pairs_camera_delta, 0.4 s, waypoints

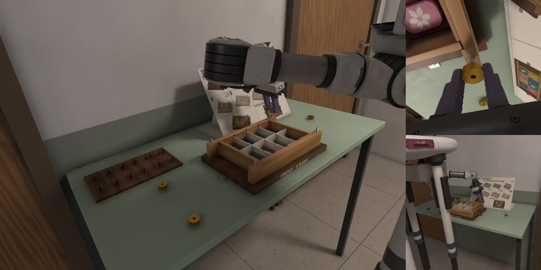R 267 -101 941, 31 76 57, -55 -34 76, 25. Base. Camera 445, -7 -90 -44

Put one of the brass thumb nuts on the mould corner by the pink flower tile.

position x=+0 y=+3 z=+2 grip=-12 | base forward=+0 left=+0 turn_left=+0.0
